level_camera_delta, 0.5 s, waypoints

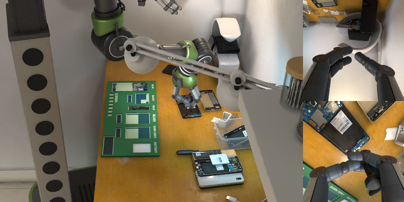R 136 1009 1368, 14 99 -10, 88 -17 -44, 0, tips 0 4 125, 12 -1 128, -12 4 128. L 98 752 1655, 77 64 -8, 8 4 100, 4, tips 0 11 146, 12 -10 147, -12 -10 147. Base. Camera 1054, 0 58 81, 100 0 0

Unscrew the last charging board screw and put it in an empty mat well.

R502502481500346501500t500514487i500486490m500489493 L500500500500500500501t500501500i500500500m500500500 B500500500
